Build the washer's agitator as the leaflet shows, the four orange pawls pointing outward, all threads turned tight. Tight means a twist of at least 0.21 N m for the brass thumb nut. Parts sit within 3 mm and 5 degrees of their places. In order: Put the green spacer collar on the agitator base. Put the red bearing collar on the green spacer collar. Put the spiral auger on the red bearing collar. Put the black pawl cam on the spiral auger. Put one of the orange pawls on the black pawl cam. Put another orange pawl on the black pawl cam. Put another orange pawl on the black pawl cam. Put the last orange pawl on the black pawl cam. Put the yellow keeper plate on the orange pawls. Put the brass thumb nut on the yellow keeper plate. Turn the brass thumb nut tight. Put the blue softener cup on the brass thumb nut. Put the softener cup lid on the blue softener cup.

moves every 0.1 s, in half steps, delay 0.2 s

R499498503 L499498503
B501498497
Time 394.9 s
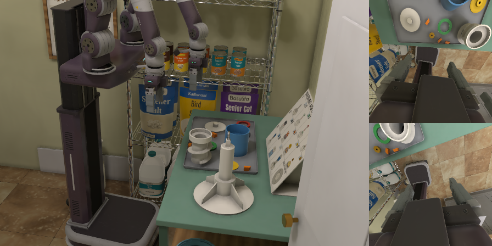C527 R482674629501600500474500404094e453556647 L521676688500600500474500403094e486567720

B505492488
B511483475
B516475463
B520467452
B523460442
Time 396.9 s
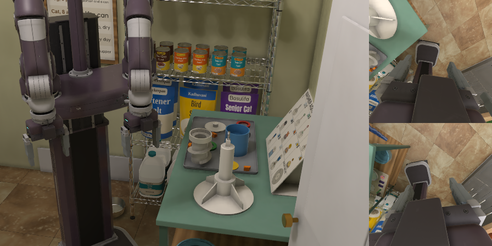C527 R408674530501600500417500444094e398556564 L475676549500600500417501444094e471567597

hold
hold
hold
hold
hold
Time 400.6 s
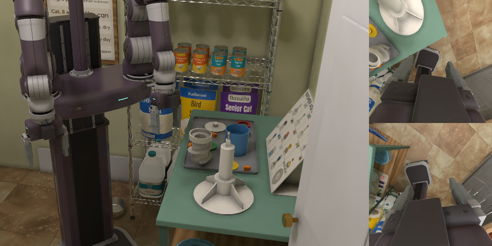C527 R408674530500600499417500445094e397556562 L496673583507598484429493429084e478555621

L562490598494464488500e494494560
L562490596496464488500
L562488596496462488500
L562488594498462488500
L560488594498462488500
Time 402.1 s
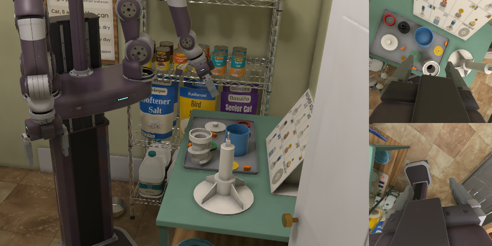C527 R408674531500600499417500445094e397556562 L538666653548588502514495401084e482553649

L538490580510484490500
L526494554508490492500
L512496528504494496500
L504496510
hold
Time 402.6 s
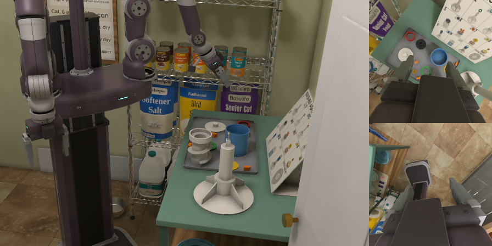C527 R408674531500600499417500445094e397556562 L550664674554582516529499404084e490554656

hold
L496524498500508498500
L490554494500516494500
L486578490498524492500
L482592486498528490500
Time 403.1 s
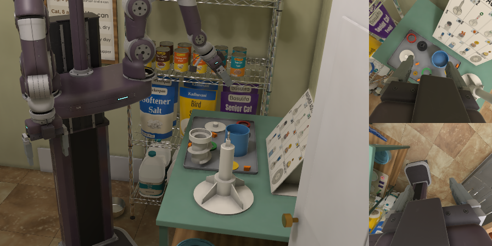C527 R408674531500600499417500445094e397556562 L550666675555582516528500404084e492555657

L480600484498530490500
L478600482498530488500
L476598482500530486500
L476596482500530486500
L476596484500528484500e526628574
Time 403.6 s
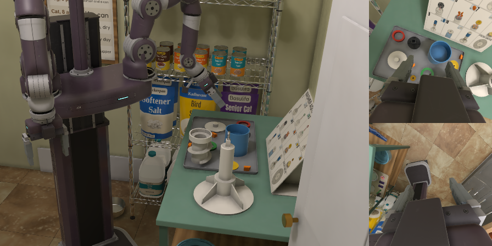C527 R408674531500600499417500445094e397556562 L547689671564577500504497400084e508576670

Re498504506 L478596484500528484500e510632570
L480586484500526484500
L482572486502524484500
L484556490502516490500
L488544494
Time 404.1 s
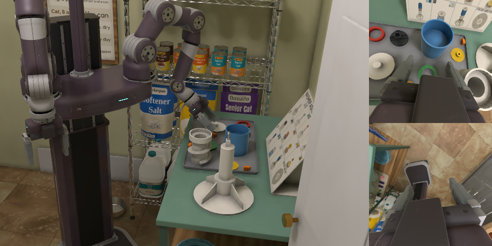C527 R408674531500600499417500445094e397556563 L542713667572568483479498402084e513608688

L494528498
L498518498
L500508500
L498504500
hold
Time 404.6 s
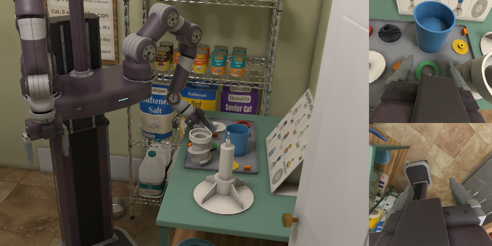C527 R408674531500600499417500445094e397556563 L540724666574564479472500404084e511621692

hold
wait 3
L498498498
hold
hold
hold
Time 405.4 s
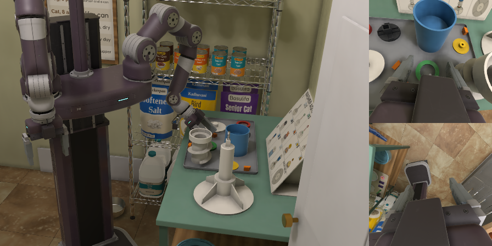C527 R408674531500600499417500445094e397556563 L540725666573565479472500404084e511622692

L494518502500498500500
L488538502
L488542502500498500500
L490534502500498500500
L494522500
L498514500
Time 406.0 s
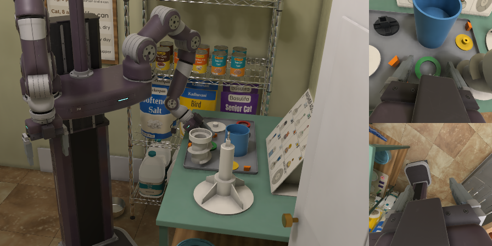C527 R408674531500600499417500445094e397556563 L539731666574564479473500404084e510628693

L500508500
L498504500
hold
hold
L498498500500500500460
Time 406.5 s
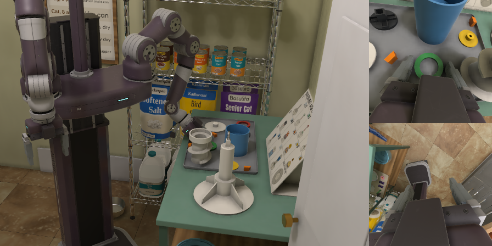C527 R408674531500600499417500445094e397556563 L538735666574564480474500404084e510633693

L498498500500500500460
L500500500500500500460
L500500498500500498490
L500494498500500498490
L500472498500500500490
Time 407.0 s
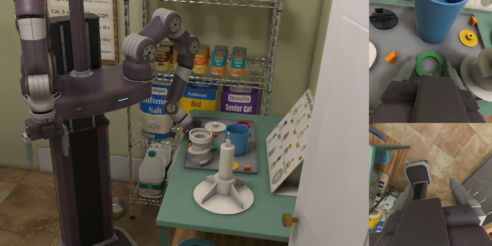C527 R408674531500600499417500445094e397556563 L538735666574565480474500404072e509632693

L500444500
L500418500
L498404498
L500400492500504498500
L502402482498506498500
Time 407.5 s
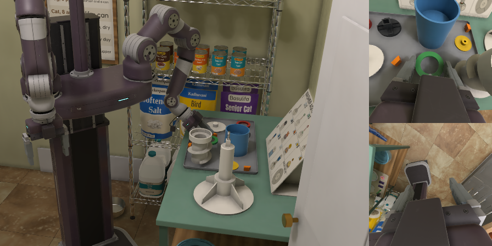C527 R408674531500600499417500445094e397556563 L538725666574565480474500403072e510622693

L506406464498510500500
L508412444500512502500
L510422424500516502500
L512430410500518500500
L512438402498520500500
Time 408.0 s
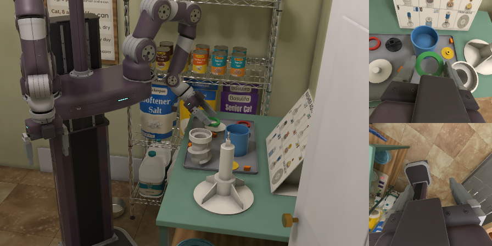C527 R408674531500600499417500445094e397556563 L538700660572566476469500405072e510596684

L510438400498522500500
L510440402500522500500
L510440402500520500500
L510440400498516500500
L510440400498514500500
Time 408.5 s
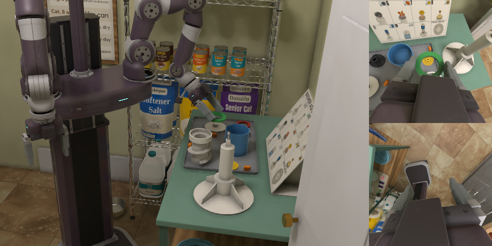C527 R408674531500600499417500445094e397556563 L541684636566567465453500412072e512578658

L510442400498512498500
L510444400498510498500e452456440
L510448398496510498500e456464450
L510452394496512498500e462472460
L510464392498514498500e472486462
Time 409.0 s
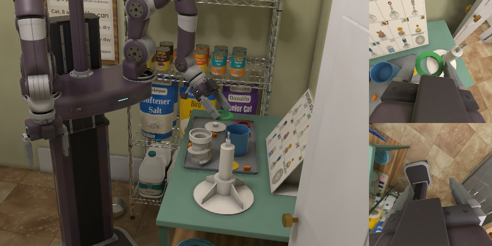C527 R408674531500600499417500445094e397556563 L544670611562567459444501417072e500563637

L510476394498512498500e486496460
L508492404496508498500e500508456
L506504420496506498500e510516456
L504514452
L500516482
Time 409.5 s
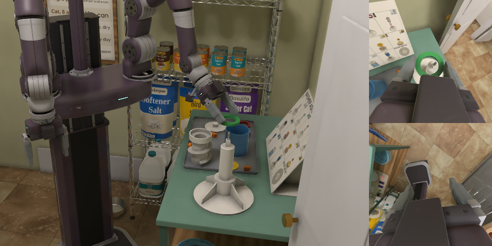C527 R408674531500600499417500445094e397556562 L547663584559565452437501422072e494561626

L498510500
hold
hold
hold
hold
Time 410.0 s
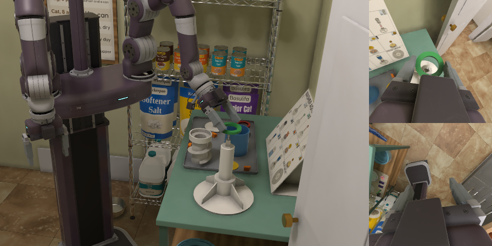C527 R408674531500600499417500445094e397555562 L548666578559564451436500424072e496564621

hold
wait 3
L498496504
hold
L500498504
hold
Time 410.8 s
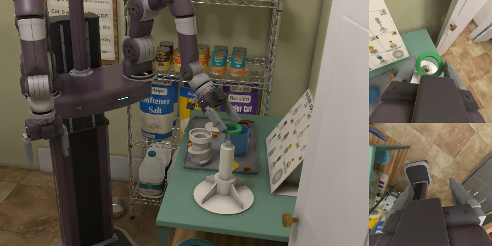C527 R408674531500600499417500445094e397555562 L548666578559564451436500424072e496564621

hold
hold
L500518502504500506500
L504540504510498512500
L506558502516498518500
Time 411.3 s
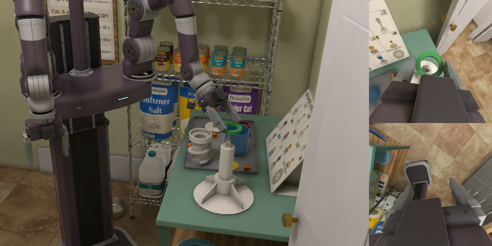C527 R408674531500600499417500445094e397555562 L548666579558565451436500423072e497564621

L506564500518500522500
L502560498514500518500
L498548500508500510500
L494530504
L494512506
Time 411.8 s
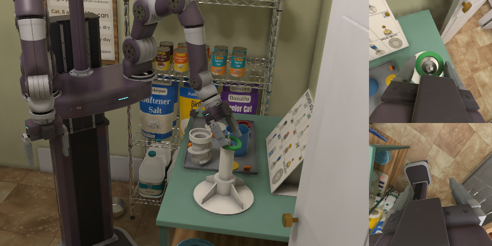C527 R408674530500600499417500445094e397555562 L550680578548578460436500423072e504570616

L492504508496500496500
L492504510492500490500
L494506508486500482500
L496510506480500476500
L498516502484500480500
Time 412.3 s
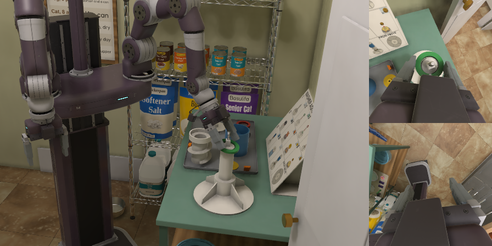C527 R408674531500600499417500445094e397556562 L548685579551575458436500423072e505574614

L500528500490500488500
L502550500
L502568500
L504586500
L502594500
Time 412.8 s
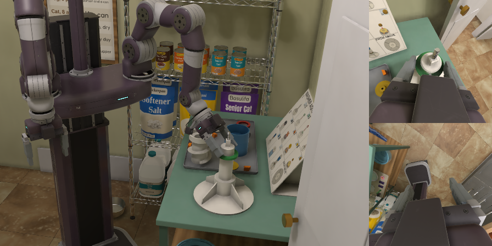C527 R408674531500600499417500445094e397555562 L548693580559564451436500423072e510586611

L502582500
L500558500
L500536500
L500522500
L500510500
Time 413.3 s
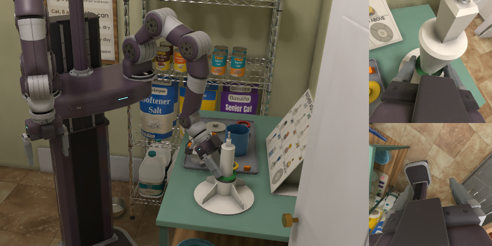C527 R408674531500600499417500445094e397555562 L548713579559564451436500423072e516607606

L500506502
hold
hold
L502500500500500500500
hold
hold
